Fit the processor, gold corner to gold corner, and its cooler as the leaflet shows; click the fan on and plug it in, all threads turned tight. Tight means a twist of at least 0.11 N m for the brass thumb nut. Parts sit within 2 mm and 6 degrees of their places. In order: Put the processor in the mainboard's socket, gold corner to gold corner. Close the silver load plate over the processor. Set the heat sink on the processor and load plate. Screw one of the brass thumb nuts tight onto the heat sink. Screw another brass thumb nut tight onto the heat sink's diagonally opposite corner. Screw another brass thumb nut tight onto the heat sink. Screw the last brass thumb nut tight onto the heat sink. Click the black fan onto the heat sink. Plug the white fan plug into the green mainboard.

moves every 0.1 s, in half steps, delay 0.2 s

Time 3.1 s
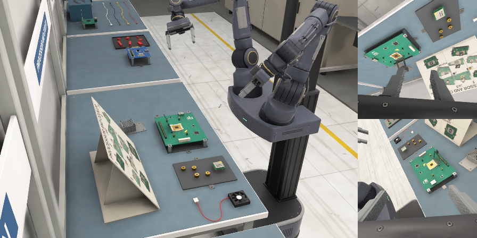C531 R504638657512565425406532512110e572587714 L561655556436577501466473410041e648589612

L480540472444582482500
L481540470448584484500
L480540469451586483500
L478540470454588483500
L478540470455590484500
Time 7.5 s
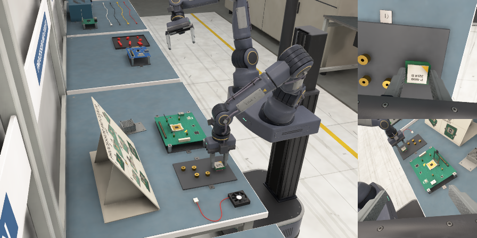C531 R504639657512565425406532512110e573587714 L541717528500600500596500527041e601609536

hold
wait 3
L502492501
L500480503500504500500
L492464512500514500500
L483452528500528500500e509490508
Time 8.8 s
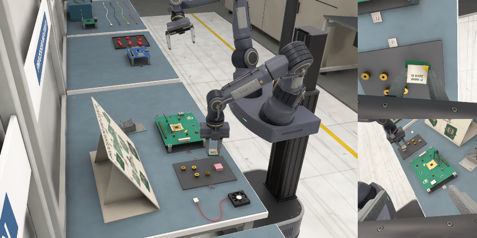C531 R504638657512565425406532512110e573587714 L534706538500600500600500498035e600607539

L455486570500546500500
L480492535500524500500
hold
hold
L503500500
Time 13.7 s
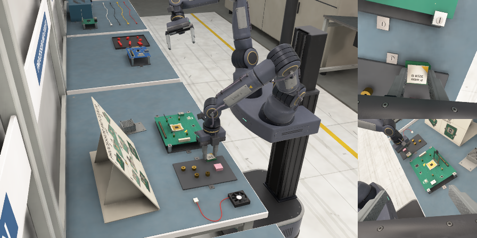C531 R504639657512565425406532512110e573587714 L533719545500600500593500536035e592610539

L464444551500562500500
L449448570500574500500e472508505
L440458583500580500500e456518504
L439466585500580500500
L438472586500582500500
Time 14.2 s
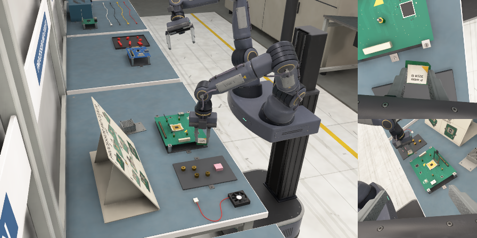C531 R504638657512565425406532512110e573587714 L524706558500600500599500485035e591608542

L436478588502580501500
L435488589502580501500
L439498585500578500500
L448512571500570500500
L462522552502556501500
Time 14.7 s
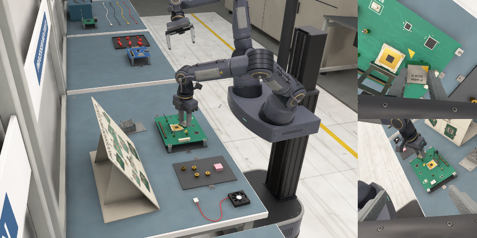C531 R504639657512565425406532512110e573587714 L506701582501600500560500420035e573616546

L479526530502536501500
L494522510500518503500
L502512501
hold
hold
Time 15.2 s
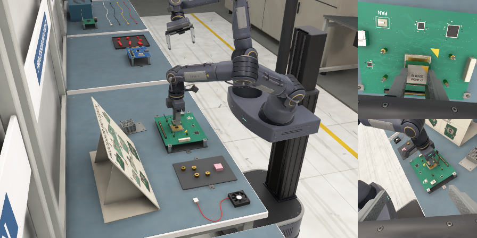C531 R504639657512565425406532512110e573587714 L498707592500600500527500404035e561624552

hold
hold
hold
L501498498
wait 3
L503508500
L504516501
L503516503
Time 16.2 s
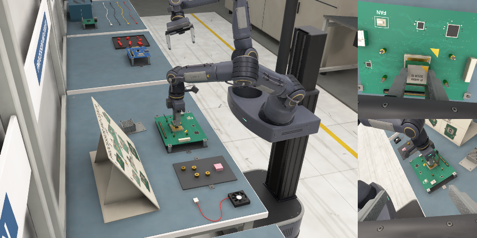C531 R504639657512565425406532512110e573587714 L498707591500600500527500404035e562624551

L502514501
L502512501501500498500
L503510500
L503508500
L503506500
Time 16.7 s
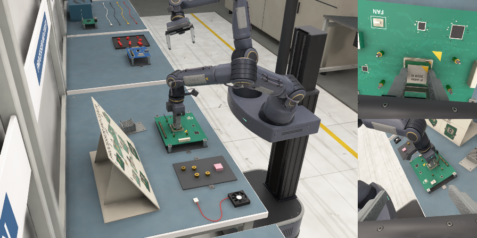C531 R504639657512565425406532512110e573587714 L498712592501600500527500404035e560626551

hold
hold
L503502500500500500510
L503502500500500500509
hold
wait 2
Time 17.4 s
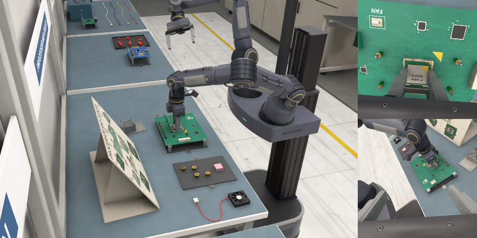C531 R504639657512565425406532512110e573587714 L498712592500600500527500404035e560627551

hold
L503502497
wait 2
L503494497
L503484497e504500495
L501464498500500503500e508490497
L498444499498500506460e516476500
L496426499498500509460
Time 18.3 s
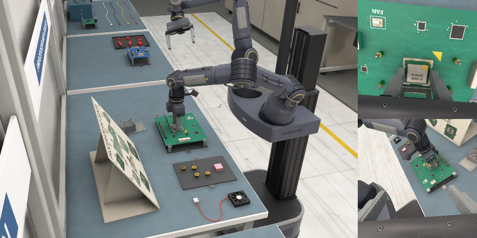C531 R504639657512565425406532512110e573587714 L498711592501600500527500404044e560626551

L489416498497500513460
L465422491495500517500
L441442483494500522500
L426472478493500523472
L426500478493500523500
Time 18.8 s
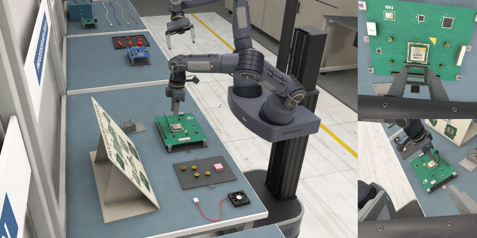C531 R504638657512565425406532512110e573587714 L494692590490599497527500404028e566618552

L451526486
L483540495
L498538499
L503524500
L503510500
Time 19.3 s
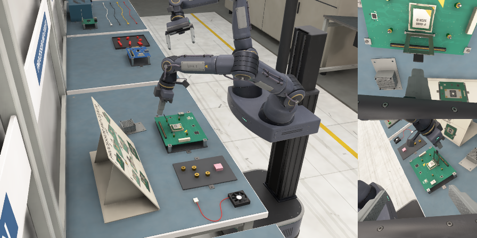C531 R504639657512565425406532512110e573587714 L479694586476597493527500404000e561621555

hold
L503500500
hold
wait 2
L507494501499500504500
L514492502498500506500
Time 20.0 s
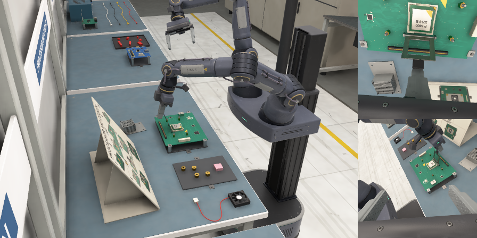C531 R504639657512565425406532512110e573587714 L479697586476597493527500404000e561622554

L524488506498500509500
L530484508497500513500e531474490
L539486510495500517500e538470490
L543490511494500519500
L548496513494500519500
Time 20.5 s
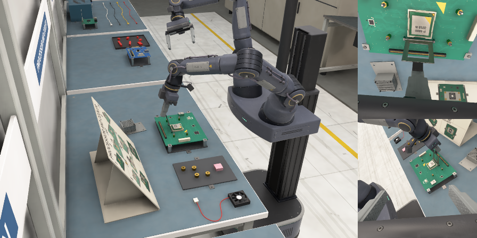C531 R504639657512565425406532512110e573587714 L484695587469595491527500404000e566617553

L549504514494500519500
L546512511495500517500
L543518511496500520500
L539524510494500519500
L536530510495500517500
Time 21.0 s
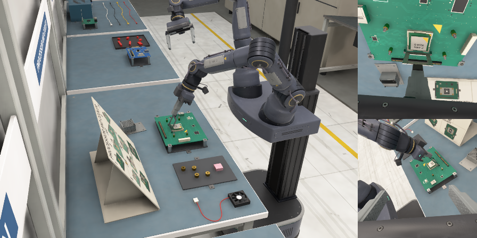C531 R504639657512565425406532512110e573587714 L496695591453587486527500404000e576608554

L529532507497500516500
L523530507497500513500
L514526505498500509500
L511526502
L508522499
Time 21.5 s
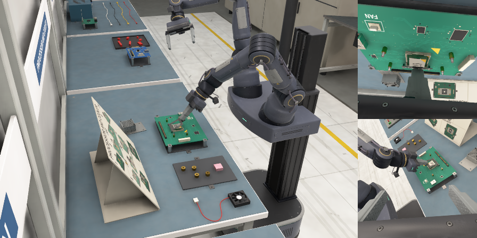C531 R504639657512565425406532512110e573587714 L504703593440578483527500404000e576606557

L506518500
L503516500
L503514500
hold
hold
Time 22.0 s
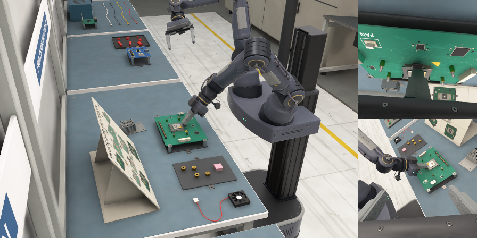C531 R504639657512565425406532512110e573587714 L506709594438577483527500404000e572610556

R497506495500502500474 L504494501
R489514485500506503500 L508480499e514490496
R476524473500514506500 L512458492
R465536461502518507500 L517446478500500500534
R454550449503524508500 L516450445
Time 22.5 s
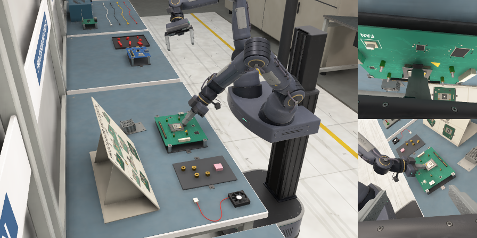C531 R502640656510565425406531514110e572587713 L506708594438577483527500404000e573609556

R444558440502530510500 L513466413
R439560436504532511500 L510480394
R436560433505532510500 L508490390
R438560435505532510500 L508494390
R439560436508532509500 L507496392
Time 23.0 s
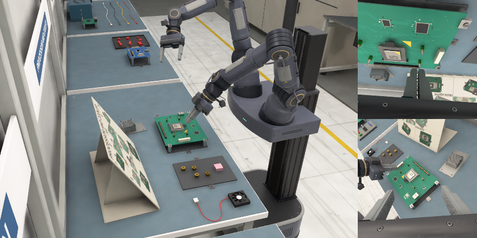C531 R489654642488567426410524536084e565587708 L510698576438577483527500404009e592600552

R438562435508532509500 L507496389e539500483
R438560437506532508500 L506498396
R439560439506532508500 L505496409
R438562440508532507500 L507494426
R441562443508530507500 L507494450
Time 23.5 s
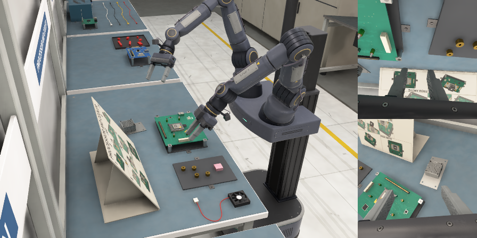C531 R471671624463570438423515562084e552590692 L511697547438577483527500404034e604599548

R440568444509530505500 L504494469
R441570449509532505500 L501494487
R445570454509530505500 L501498498
R455562466507526504500
R464554477506522502500
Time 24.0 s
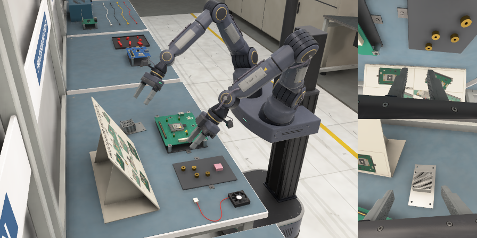C531 R454690608445572458444506583084e543601661 L512696534438577483527500404034e607599546

R477540487504514501500
R488526495502506501500
R494510500
hold
hold
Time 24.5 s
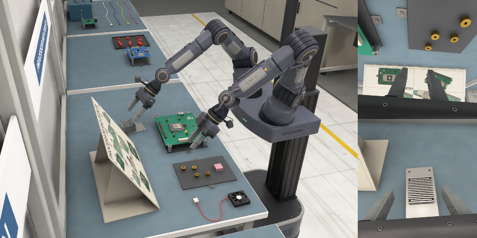C531 R445704602438573471458500591084e543616639 L512696534438577483527500404034e607599546

hold
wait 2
R502496504500502500500 L502498504
L502498507
R502498504
hold
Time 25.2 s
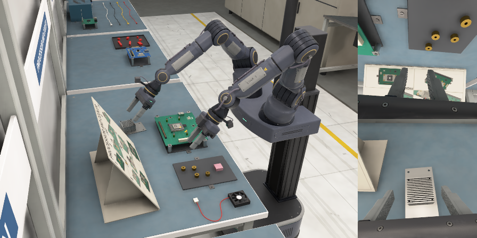C531 R445704602438573472459500591084e543616638 L512696534438577483527500404034e607599546

hold
R502508504
R500518506
R492534503
R481546497
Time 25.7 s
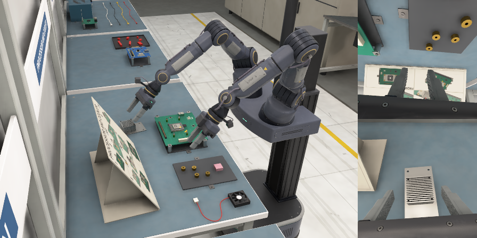C531 R445705603438573472459500591084e543616638 L512696534438577483527500404034e607599546

R474550493
R475544492
R480532493 L502498501
R488518495
R496508499
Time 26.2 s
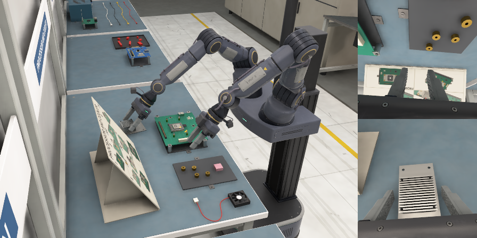C531 R439717601438573472459500591084e536626637 L512696534438577483527500404034e607599546

hold
hold
R500498503500500500460
R500498503500500500460
R502498501500500500460
hold
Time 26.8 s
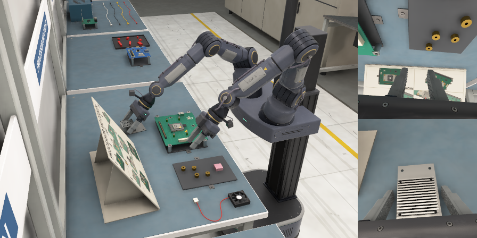C531 R438719601438573472459500591084e534629636 L512696534438577483527500404034e607599546

R503498503500500500460
R503498503499500502460
R502498504499500502490
R500500503500500500490
R500500503500500500490
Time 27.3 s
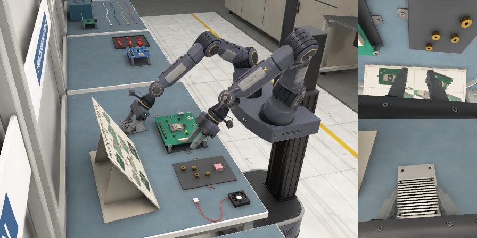C531 R438719600437573472459500591060e534629636 L512696534438577483527500404034e607599546

hold
hold
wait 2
R502488501
R502478501
R504464501500492500500
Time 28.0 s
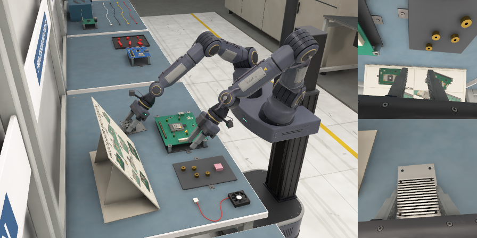C531 R438719601438573472459500591060e534629636 L512696534438577483527500404034e607599546

R511458499500482500500
R524454500499474502500
R537458498499468502500
R545460494500464500500
R551466494500464500500
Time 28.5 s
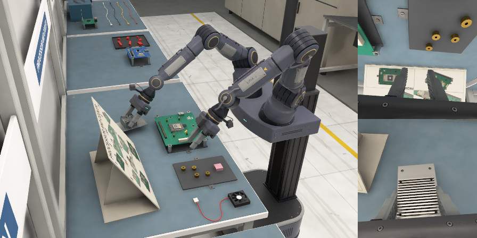C531 R441711600441573465449500586060e533621644 L512696534438577483527500404034e607599546

R555470495500464500500
R556472496500464500500
R556476496498464499500
R556478496498464499500
R559480496500462500500
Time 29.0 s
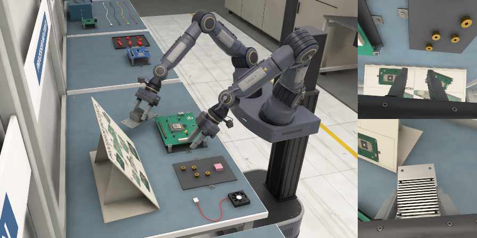C531 R454703598456573448423499564060e530610664 L512696534438577483527500404034e607599546

R559480496500464500500
R561484497500464500500
R561486497498464499500
R562488499498464499500
R561488500500464500500
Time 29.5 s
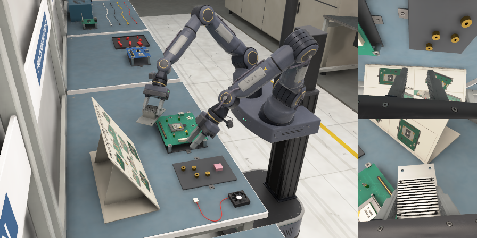C531 R470698596477573436406499534060e529607676 L512696534438577483527500404034e607599546

R562492499500464500500
R562496499500464500500
R559502499500464500500e489510512
R558506500500464500500
R546514503500470500500
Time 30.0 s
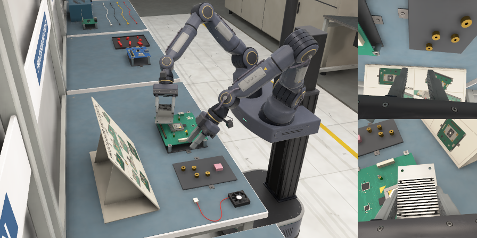C531 R487696596500573431400500500060e529606682 L512696534438577483527500404034e607599546

R533520502500476500500
R517520502498484499500
R507514501498494499500
R503506503500498500500
hold
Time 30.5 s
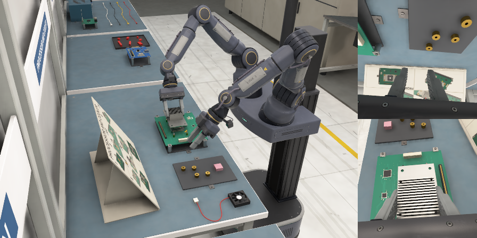C531 R497701595518573433403500474060e526610683 L512696534438577483527500404034e607599546

hold
R502498501
hold
R502498494
R506498487
R510502477
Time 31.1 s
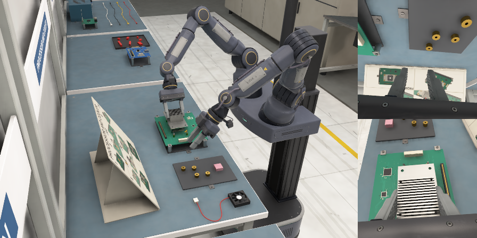C531 R497702595518573434404500473060e525611682 L512696534438577483527500404034e607599546

R509504471
R507506477
R505508491
R504512498
R502512501
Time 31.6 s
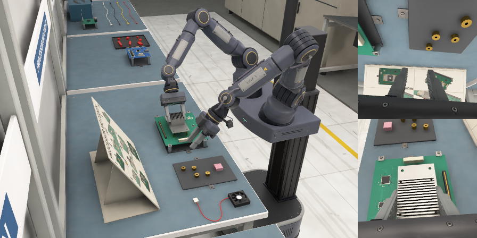C531 R499704589518573434404500473060e524612678 L512696534438577483527500404034e607599546

R502514501
R502510501
R502504501
hold
hold
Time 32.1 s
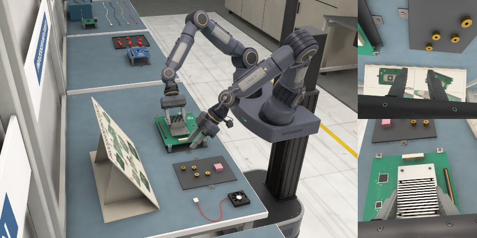C531 R499707589518573434404500473060e523614677 L512696534438577483527500404034e607599546

R502502501500500500518
hold
hold
hold
hold
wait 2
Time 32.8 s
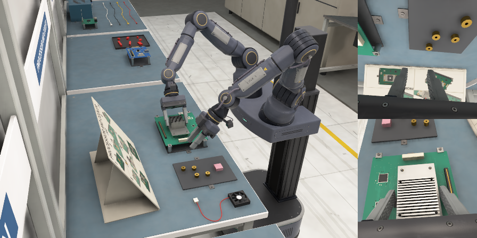C531 R499708589519573434404500473078e522615677 L512696534438577483527500404034e607599546

hold
R499490507 L502500501506494500500
R498480514 L500502500513484498500
R496466523 L495506496522472496500
R495454530500502500500 L494508492532458496500
R490452536500508500500 L494510489545442494500
R487458539500516500500 L491510489549430493500
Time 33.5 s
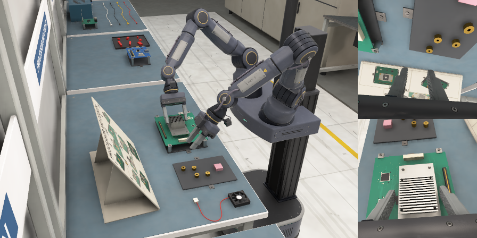C531 R498704591518573434404500473078e524612679 L511697534442580483538509408034e606600545

R479466551500526500500 L488510487552420490500
R474478563502532501500 L488508487549418490500
R470488567503536500500 L489510485545416489500
R469492569503536500500 L489510485542412486500
R468498570503536500500 L491512486537410485500
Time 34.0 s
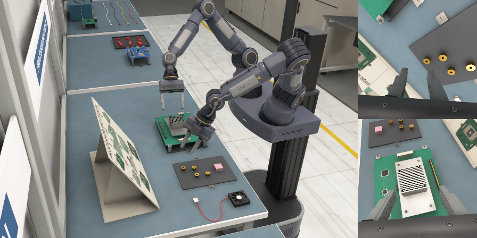C531 R493694604506573432400500492078e532603689 L508700530458590488586535462034e599605541

R471502570501536498500 L492514488532412485500
R469504571501536498500 L494518489529408485500
R471504570503536500500 L497520492524408484500
R471504570503536500500 L500522494520408483500
R471506570502536501500 L503524497517410480500
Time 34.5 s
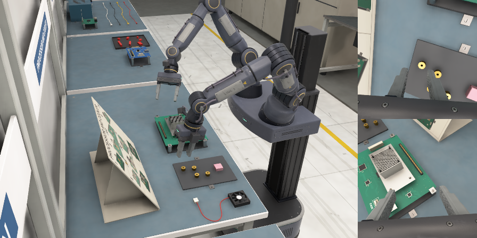C531 R484694623483574435404501526078e540598698 L505705526479598494583521552034e586611542

R471506570502536501500 L503520500512426484500
R469506571501536498500 L504516501506440487500
R472504571501536498500 L504512501502460491500
R473504570501534498500 L503510500501480496500
R476502561501530498500 L502504501501492498500
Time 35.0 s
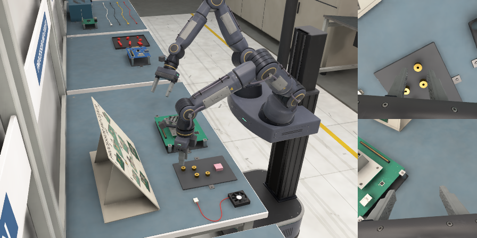C531 R476695642462576446418500558078e544595703 L505711525498600499526501597034e574616545

R482500548501524498500 L502500501
R489498533503516500500
R494498522502510501500
R496500510
R499500504500502500500
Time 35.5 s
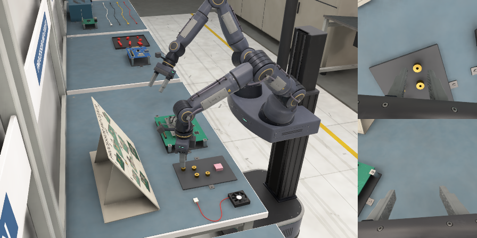C531 R470696657451577458436500577078e547594704 L505712525500600500516500599034e572618545

hold
hold
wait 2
R503498500 L503498500
R504500498
hold
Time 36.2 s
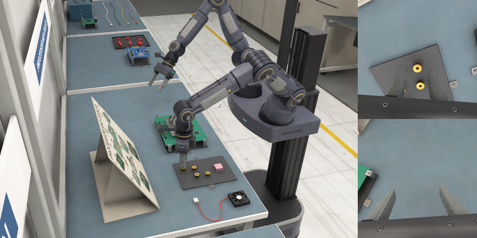C531 R469696658450577460438500578078e547594704 L505712525500600500517500599034e572618545

hold
R502498501
hold
L502502501
L502510501e497510492
L502522501
L503532500
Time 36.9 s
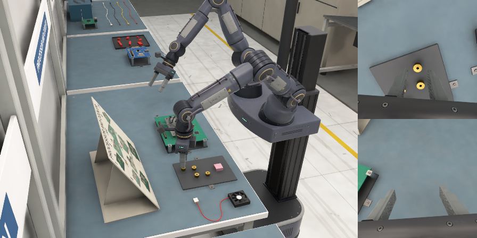C531 R469696658450577460437500578078e547594704 L505712525500600500517500599034e573618545

L502532501
L502524501
L502514501
hold
hold
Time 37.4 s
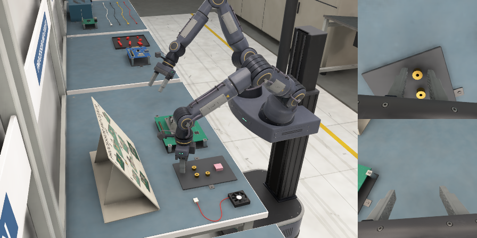C531 R469696658450577460437500578078e547594704 L505720525500600500517500599034e571621544

L502498501500500500466
hold
hold
hold
hold
hold
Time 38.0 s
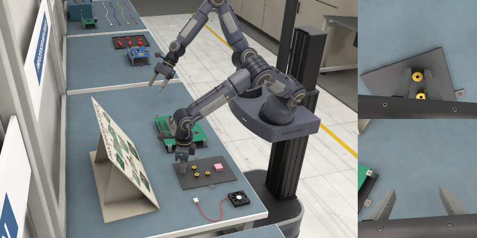C531 R469696658450577460437500578078e547594704 L505721525500600500517500599017e570622543

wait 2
L502490501
L503478503500496500500
L502464507500478500500
L502456515500456500500
L505452534500432500500
L508450552500414500500
